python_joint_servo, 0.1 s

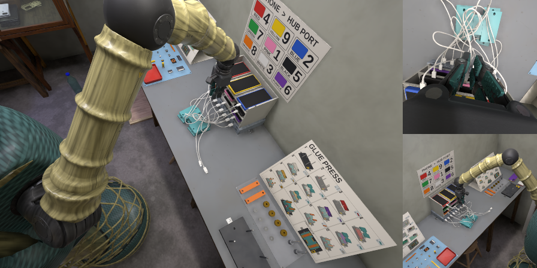R joints 142 1 -2 95 2 -50 26, 782 -243 201, -5 2 -100, 50 87 -1, 11. Torso joints 653. Base. Camera 191 -501 943, 44 21 -87, 59 -80 10
arm.servo_j([2.487, 0.017, -0.032, 1.660, 0.032, -0.877, 0.462])
arm.gripper.move(0.011)
torso.move(0.653)
base.move(0.000, 0.000, 0.000)

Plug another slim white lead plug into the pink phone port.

arm.servo_j([2.433, 0.031, -0.027, 1.624, 0.019, -0.852, 0.431])
arm.gripper.move(0.006)
